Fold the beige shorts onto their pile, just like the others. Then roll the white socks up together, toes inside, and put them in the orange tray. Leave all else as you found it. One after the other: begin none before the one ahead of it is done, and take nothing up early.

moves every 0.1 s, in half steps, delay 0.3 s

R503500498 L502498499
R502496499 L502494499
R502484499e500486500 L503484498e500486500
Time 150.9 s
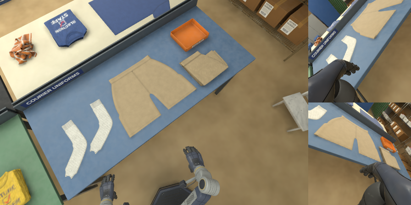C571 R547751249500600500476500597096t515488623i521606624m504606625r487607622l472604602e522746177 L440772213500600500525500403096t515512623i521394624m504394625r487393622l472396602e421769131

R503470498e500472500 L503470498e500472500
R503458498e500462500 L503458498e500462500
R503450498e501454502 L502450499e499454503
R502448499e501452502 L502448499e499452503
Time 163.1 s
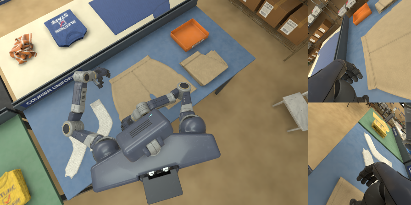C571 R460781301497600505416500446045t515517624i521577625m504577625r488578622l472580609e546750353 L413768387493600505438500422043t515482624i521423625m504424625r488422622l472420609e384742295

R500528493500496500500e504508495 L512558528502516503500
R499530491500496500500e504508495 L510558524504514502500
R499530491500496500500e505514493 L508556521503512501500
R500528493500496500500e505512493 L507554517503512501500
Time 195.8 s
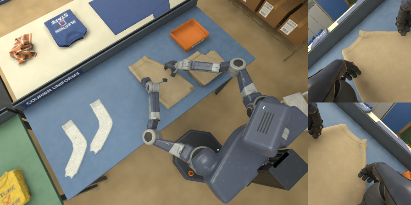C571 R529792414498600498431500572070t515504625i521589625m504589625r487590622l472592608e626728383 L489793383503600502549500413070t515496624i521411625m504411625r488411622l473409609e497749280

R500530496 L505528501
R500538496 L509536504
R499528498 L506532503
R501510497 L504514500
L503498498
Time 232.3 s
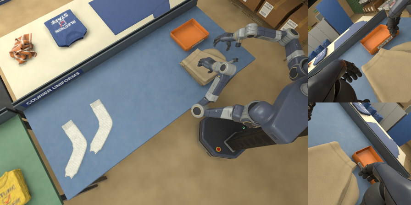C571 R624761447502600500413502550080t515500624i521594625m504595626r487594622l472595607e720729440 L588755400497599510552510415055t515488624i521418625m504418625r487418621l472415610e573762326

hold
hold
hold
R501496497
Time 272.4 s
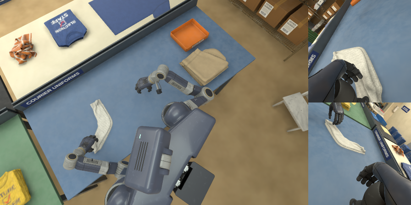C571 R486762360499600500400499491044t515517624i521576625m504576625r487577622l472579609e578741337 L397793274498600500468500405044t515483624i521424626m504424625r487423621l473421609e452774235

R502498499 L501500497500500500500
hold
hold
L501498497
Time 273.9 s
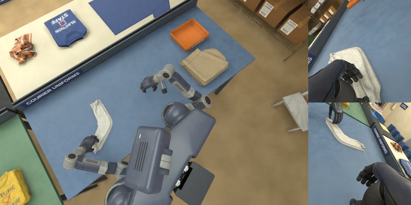C571 R491761361500600500400500493044t515517624i521576625m504576625r487577622l472579609e574749333 L397796274498600501465500406044t515483624i521424626m504424625r487423621l473421609e452774235

hold
hold
hold
L501504497
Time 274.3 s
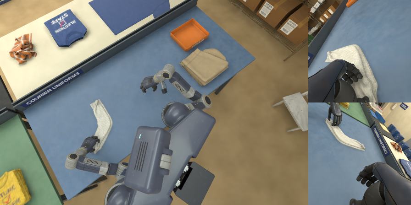C571 R491761361500600500400500493044t515517624i521576625m504576625r487577622l472579609e574749333 L396800274498600501465500406044t515483624i521424625m504424625r487423621l473421609e453775233

Lm501499500
L501504497
Lt501499500
L501506497t501497500i500502500m500501500r500506500l500506500
Lt501489499i500506499m500503500
L501504497t501482496i500509498m500504499
Lt501480496i500511498m500505499r500503500l500503500
Lt501485496i500510498m500506499r500504500l500504500
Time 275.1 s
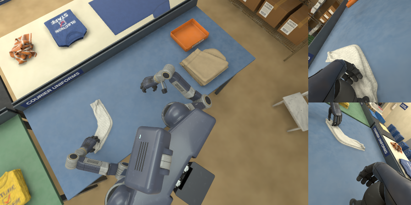C571 R491761361500600500400500493044t515517624i521576625m504576625r487577622l472579609e574749333 L396800274498600502465501406042t515482624i521425625m504424625r487426621l473424609e453775233

L500504496t501492498i500507499r500504500l500504500
Lt500499500i500504500m500503500r500505500l500505500
L501504497t499504502i500501501m500501501r500504500l500504500
Lt499507503i500500501
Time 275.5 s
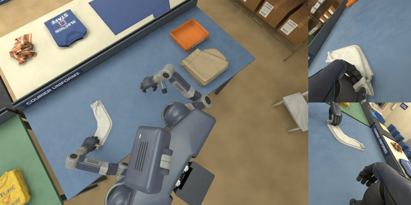C571 R491761361500600500400500493044t515517624i521576625m504576625r487577622l472579609e574749334 L396801274498600501465501406014t516462620i521435623m504431624r487431621l473429609e453775233

Lt499506503i500499501r500503500l500502500
L501506495t500505502r500501500
Lt500505501i500497501r500499500l500499500
Lt500505501m500501501r500496500l500497500
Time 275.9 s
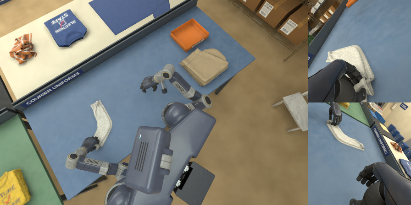C571 R491761361500600500400500493044t515517624i521576625m504576625r487577622l472579609e574749333 L396801274498600501465501406016t515466622i521436624m504433624r487436621l472434609e453775233

Lt500505501
Lt500502501i500497501m500498501r500502500l500502500
L500506496t501494499i500501500m499500500
Lt501486496i500505499m500502499
L501506497t502481494i500508498m500504499r500502500l500502500
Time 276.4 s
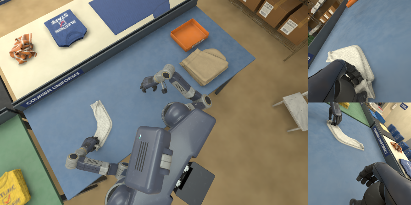C571 R491761361500600500400500493044t515517624i521576625m504576625r487577622l472579609e574749333 L397801274498600502465501406021t515471624i521436624m504433625r487434621l472432609e453775233

L501504497m500504499
Li500506498r500502500
L501506495m500503500l500501500
Li500507499l500502500
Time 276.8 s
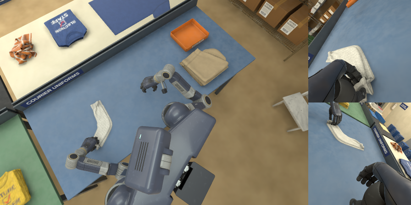C571 R491761361500600500400500493044t515517624i521576625m504576625r487577622l472579609e574749334 L396801274498600502465501406007t516459621i521439624m504435624r487437621l472436609e453775233

Lt501492498r500501500
Lt501492497m500503499r500501500
L500506496t501490497i499507498m500504499r500502500l500501500
Li499508497r500502500l500502500
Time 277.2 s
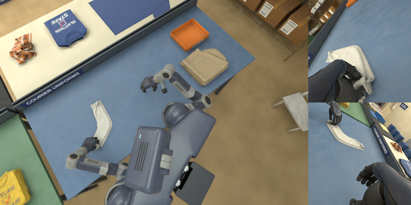C571 R491761361500600500400500493044t515517624i521576625m504576625r487577622l472579609e574749334 L397801274498600502465501406005t516458621i521439624m504437624r487439621l472437609e453775233

hold
Lt501489496r500502500
Lm500503499
hold
Li500509498
hold
hold
Lm501504499l500501500
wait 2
Lt501488496i499509497r500501500
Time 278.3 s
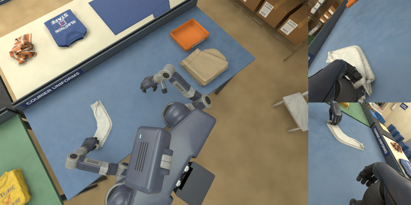C571 R491761361500600500400500493044t515517624i521576625m504576625r487577622l472579609e574749334 L396800274498600502465501406004t516458622i521440625m504439624r487442621l472440609e453775233

hold
Li500510497l500501500
Lt501488495i500510497m500504499
hold
L502506496496500500500r500501500
L502500496490500503500
L502496499487500505500
L504490502484500505500i499511497
L505486504482500506500m500504499
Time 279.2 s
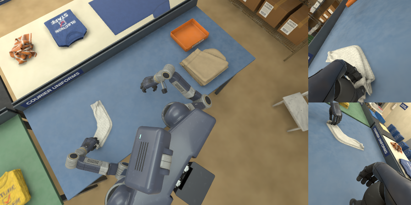C571 R491761361500600500400500493044t515517624i521576625m504576625r487577622l472579609e574749334 L397800274498600500465499406003t516458622i521440625m504439625r487444621l472442609e453775233

L503486505481500507500t501487495l500501500
L504486507479500508500m500504499r500501500
L505488509477500509500i500511496m500504498
L506490510476500510500t501486494
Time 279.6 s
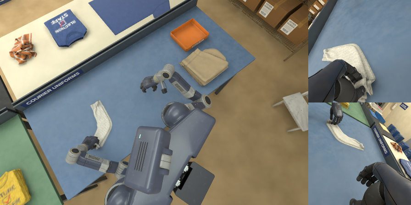C571 R491761361500600500400500493044t515517624i521576625m504576625r487577622l472579609e574749333 L397798275493599486465484408003t516458622i521440625m504440625r487444621l472442609e452774235

L507492512476500510500m500504498l501501500
L505494513476500510500
L506494515473500509500
L507494517473500509500
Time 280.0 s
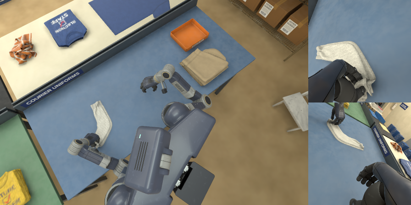C571 R491761361500600500400500493044t515517624i521576625m504576625r487577622l472579609e574749333 L398796276487595470467467411003t516459623i521441625m504440624r487445621l472443609e451773237

L508496518474502511500
L508498518474502511500
L507500517474500511500
L506502515474500511500
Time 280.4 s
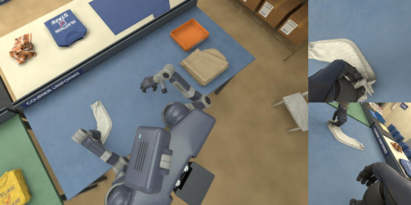C571 R491761361500600500400500493044t515517624i521576625m504576625r487577622l472579609e574749333 L399794279480585452470448420003t516459623i521441625m504441624r487445621l473444609e450771242

L507502512476500510500
L508502514476500510500
L507506512475500508500
L504506511477500509500
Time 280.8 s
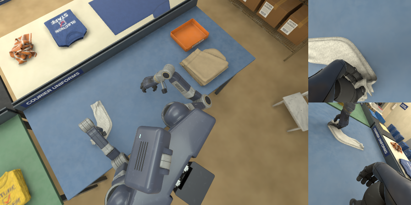C571 R491761361500600500400500493044t515517624i521576625m504576625r487577622l472579609e574749333 L400794283473570434475429434003t516459623i521441625m504441624r487445621l473444609e449768247

L504506511479500508500
L506506510481500507500
L505506509483500507500
L504506507483502507500
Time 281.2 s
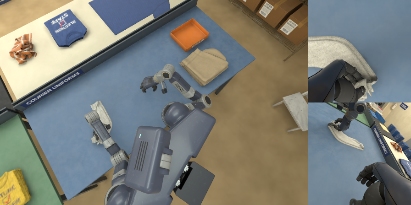C571 R491761361500600500400500493044t515517624i521576625m504576625r487577622l472579609e574749333 L401795286469557424480418447003t516459623i521441625m504441624r487445621l473444609e448765251

L504506507485500506500
L503506505489500504500
L503506501494500501500r500501500
hold
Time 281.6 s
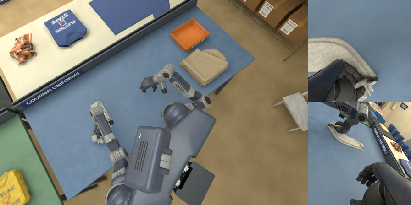C571 R491761361500600500400500493044t515517624i521576625m504576625r487577622l472579609e574749333 L402796288466543416485410460002t515459623i521441625m504442624r487445621l473444609e447761255

L501504497
hold
Lt502484494
L502504499i499510497
L504498502
L504494507t501485494
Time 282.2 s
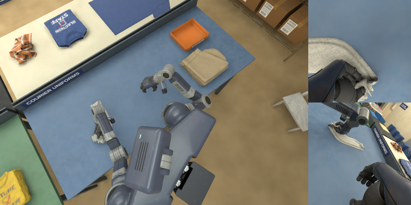C571 R491761361500600500400500493044t515517624i521576625m504576625r487577622l472579609e574749334 L402796288466541415486409462002t516460623i521441625m504443624r487446621l473444609e447760256

L504494507t501492497i500506498m501500500r500497500l499498500
L504492507t500504500i500499500m500496501r500492500l500494500
L507492508t500512501i500494500m500493501r500489500l500489500
L506492510m500495501r500492500l500493500
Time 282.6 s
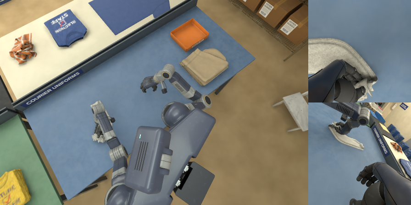C571 R491761361500600500400500493044t515517624i521576625m504576625r487577622l472579609e574749334 L402795290466540415486409462003t515459623i521441625m504441624r487445621l473443609e447759258

L507494517t500511501i500493500m500495500r500494500l500493500
L509496520m500496500r500496500l500496500
L511496523t500503500m500497500
L510494524502500499500t500503500i500497500m500497500r500497500l500496500
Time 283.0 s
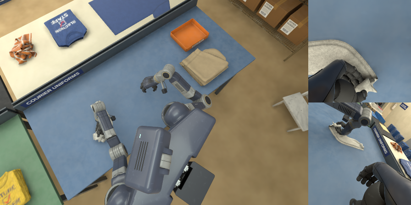C571 R491761361500600500400500493044t515517624i521576625m504576625r487577622l472579609e574749333 L404794293466540415486408462020t515471624i521435625m504435625r487435621l472434609e447757260

L507490517510500497500
L506486510518500494500t500503500i500497500m500497500r500497500l500496500
L504482507523500491500i500498500
L503480505524500490500t500503500i500497500m500496500r500496500l500497500e510510494
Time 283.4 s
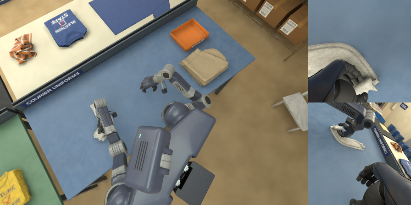C571 R491761361500600500400500493044t515517624i521576625m504576625r487577622l472579609e574749333 L406793298466541415485409462027t515475624i521432625m504432625r487431621l473429609e447754263

L500480500526500489500
L500480496529500490500t500504500i500496500m500497500r500496500l500497500
L498478489531500489500m500498500
L495478484532500488500t500504500i500497500m500497500r500497500l500497500
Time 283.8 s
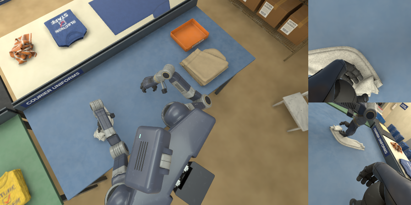C571 R491761361500600500400500493044t515517624i521576625m504576625r487577622l472579609e574749333 L407790300470557424479418446034t515477624i521429625m504428625r487428621l472426609e448756262

L492478479534500487500i500498500
L492482475534500487500t500503500i500497500m500497500r500497500l500497500
L491486473534500487500
L491490473534498487500t500503500i500497500m500497500r500497500l500496500
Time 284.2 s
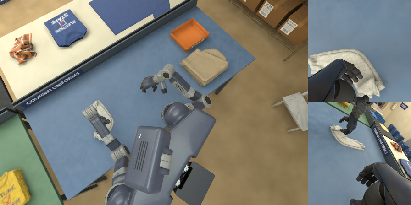C571 R491761361500600500400500493044t515517624i521576625m504576625r487577622l472579609e574749333 L406785298476579443472438426042t515482624i521425625m504425625r487424621l472422610e449761256

L491494473534498487500
L491498473534500487500t500504500i500497500m500497500r500497500l500496500
L490500471531500489500
L490500471528500488500t500504500i500496500m500497500r500497500l500497500
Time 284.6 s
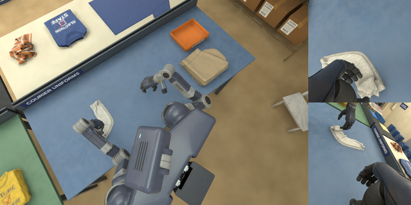C571 R491761361500600500400500493044t515517624i521576625m504576625r487577622l472579609e574749333 L404784294485593466467463413048t515485624i521422625m504421625r487421621l472418610e450766251

L491500473526500489500
L492502475524500490500t500503500i500497500m500496500r500496500l500497500
L493504476521500492500i500498500
L495504480518500494500
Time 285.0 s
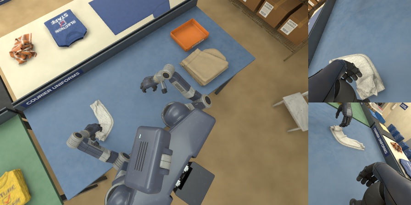C571 R491761361500600500400500493044t515517624i521576625m504576625r487577622l472579609e574749333 L402784289494599488465486407055t515489624i521418625m504418625r487418621l472415610e451769246

L497502488510500497500
hold
hold
hold
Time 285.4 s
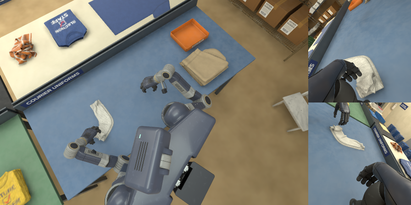C571 R491761361500600500400500493044t515517624i521576625m504576625r487577622l472579609e574749333 L401785286498600500464500407059t515490624i521416625m504416625r487415621l472413610e451771243

hold
L499500491505500497500t500493500i500506500m500506500r501506500l500505500
L495502484513500495500t500488500i500512500m500512500r501512500l500511500
L493504481519500493500t500493500i500508500m500508500r500508500l500506499
L493506481521498492500t501494500i500502500m500501500r500505500l500505499e504502495
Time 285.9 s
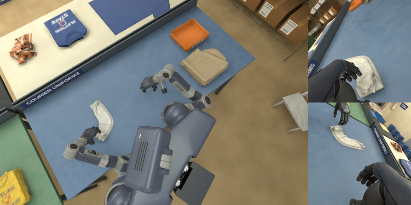C571 R491761361500600500400500493044t515517624i521576625m504576625r487577622l472579609e574749333 L401785286499600502464501407057t515489624i521417625m504416625r487416621l472414610e451771242

L493508481523498491500t500499500i500503500m500503500r500503500
L495510484525500492500t500497500r500503500l500504500
L496514486525500492500t500496500m500502500
L496514489524500490500t501487498i500507499m500504499
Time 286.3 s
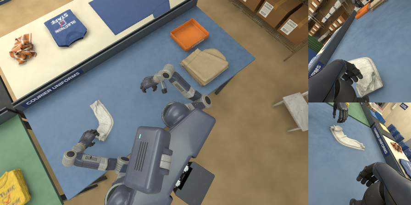C571 R491761361500600500400500493044t515517624i521576625m504576625r487577622l472579609e574749333 L400786283505598517466518408041t515480624i521425625m504424625r488425622l472423609e452772241

L498516492524500490500t500498500i500502500m500501500
L499520494525500492500t500503500i500499500
L501520497525500492500
L500520500523500491500
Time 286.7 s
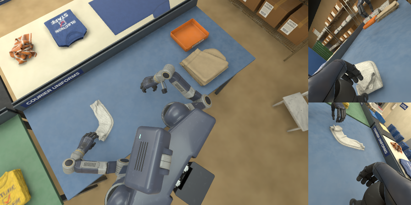C571 R491761361500600500400500493044t515517624i521576625m504576625r487577622l472579609e574749333 L399789281512593535468537413026t516472623i521432625m504429625r488427622l472425609e452773238

L501518502519500493500
L501516502513500495500
L500510500508500498500
L502502499
